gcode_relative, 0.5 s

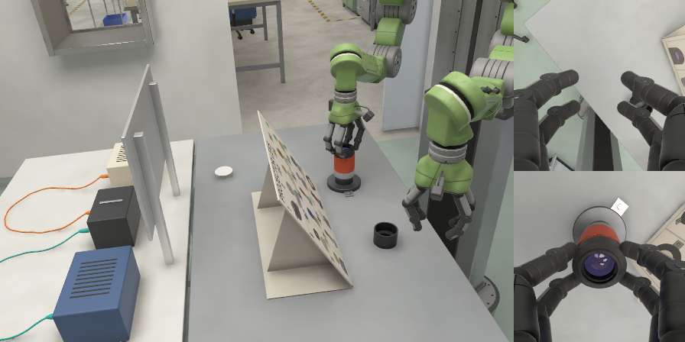R 355 -88 973, 0 0 -100, 99 12 0, 40, tips 19 -28 147, 18 28 146, -18 28 146, -18 -28 147. L 540 338 1052, -1 0 -100, 43 -90 0, 42, tips 18 29 147, 18 -29 147, -18 -29 146, -18 29 147. Base. Camera 1182 727 1625, -46 -72 -53, -81 58 -8

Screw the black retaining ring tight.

T1 G91 G1 X0.1 Y0.1 Z0.3 A-0.2 B-0.3 C-24.9 S47.1
T1 M100 (thumb) 0.2 -11.2 2.1
T1 M100 (index) 0.0 15.1 3.1
T1 M100 (middle) 0.0 15.8 3.2
T1 M100 (ring) 0.0 -16.9 3.3
T2 G91 G1 X0.0 Y0.0 Z0.0 A0.0 B0.0 C0.0 S41.9
